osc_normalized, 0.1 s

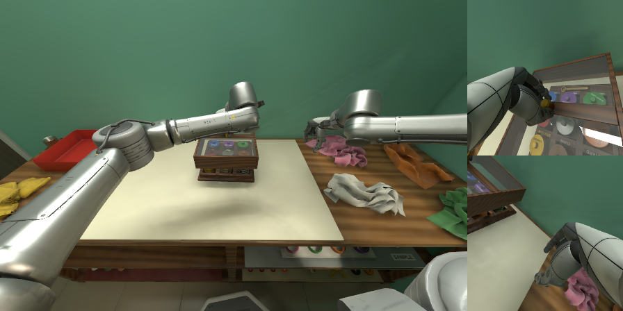R 585 -400 171, 0 0 -100, 100 0 0, 31, tips 13 18 134, 17 84 135, 7 47 80, -11 44 71. L 715 -78 175, 5 3 -100, -89 -45 -6, 15, tips 16 -35 134, 25 -66 135, 7 -65 135, -11 -47 60. Base. Camera 140 -16 560, 73 -12 -67, -16 -99 0

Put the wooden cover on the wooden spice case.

[0.000, 0.000, 0.000, 0.000, 0.000, 0.000, 0.39, 0.000, 0.000, 0.000, 0.000, 0.000, 0.000, 0.000, 0.000, 0.000, 0.000, 0.000, 0.000, -0.001, 0.001, -0.005, 0.000, 0.000, 0.000, 1.00, 0.000, 0.000, 0.000, 0.000, 0.000, 0.000, 0.000, 0.000, 0.000, 0.000, 0.000, 0.000, 0.000, 0.000, 0.000]
